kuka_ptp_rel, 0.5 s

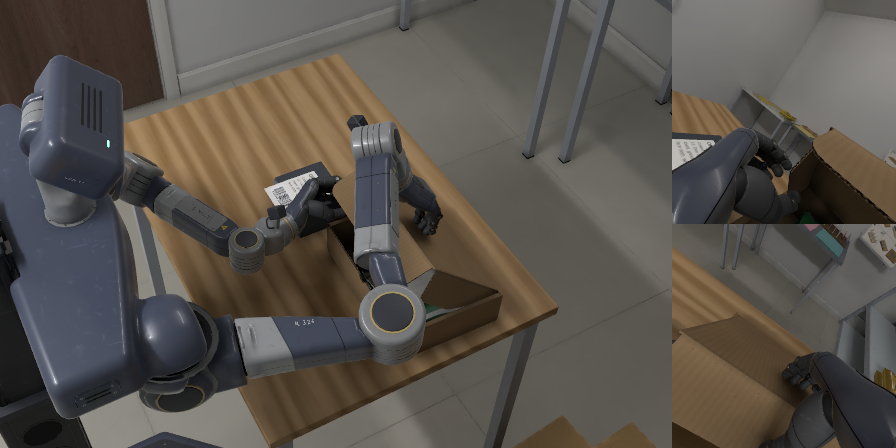R joints 14 95 -78 74 72 -91 61, 555 -26 213, -25 2 -97, 97 -5 -25, 83, tips 15 -2 124, 21 96 125, 4 96 125, -13 95 122, -27 93 108. L joints 50 42 -111 104 -50 -79 164, 552 127 135, 91 -35 -21, -40 -89 -23, 26, tips 15 -27 124, 21 -68 126, 5 -67 125, -13 -67 121, -28 -69 109. Torso joints 556. Base. Camera -40 -885 1380, 32 58 -75, 88 -48 0

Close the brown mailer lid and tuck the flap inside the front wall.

R: PTP_REL {A1 -0.07, A2 -0.01, A3 -0.03, A4 -0.16, A5 0.00, A6 0.04, A7 -0.09}
L: PTP_REL {A1 19.03, A2 3.62, A3 -16.37, A4 13.57, A5 -3.82, A6 -1.10, A7 0.08}
L: GRIP(29.1)
L: SET_thumb({thumb_x 0.2, thumb_y 2.8, thumb_z 0.0})
L: SET_index({index_x 0.2, index_y -1.7, index_z 0.1})
L: SET_middle({middle_x -0.6, middle_y -3.1, middle_z 0.6})
L: SET_ring({ring_x 0.0, ring_y -2.4, ring_z -0.1})
L: SET_little({little_x 0.5, little_y -3.1, little_z 0.0})
